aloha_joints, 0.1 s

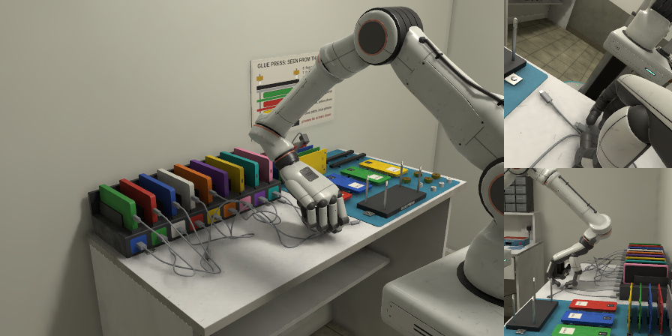R joints -8 46 87 -40 105 149, 530 7 7, -3 -12 -99, -98 -17 5, 4, tips 25 48 154, 25 85 156, 9 62 104, -14 57 93, -31 56 84. Torso joints 518. Base. Camera -288 748 572, 79 -51 -34, -55 -84 -2
[-0.135, 0.800, 1.517, -0.699, 1.839, 2.606, 0.03, 0.025, 0.048, 0.154, 0.025, 0.085, 0.156, 0.009, 0.062, 0.104, -0.014, 0.057, 0.093, -0.031, 0.056, 0.084, 0.518, 0.000, 0.000, 0.000]

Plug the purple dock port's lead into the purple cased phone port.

[-0.132, 0.799, 1.524, -0.690, 1.834, 2.614, 0.01, 0.025, 0.049, 0.154, 0.025, 0.083, 0.156, 0.008, 0.062, 0.104, -0.015, 0.057, 0.093, -0.030, 0.056, 0.085, 0.518, 0.000, 0.000, 0.000]
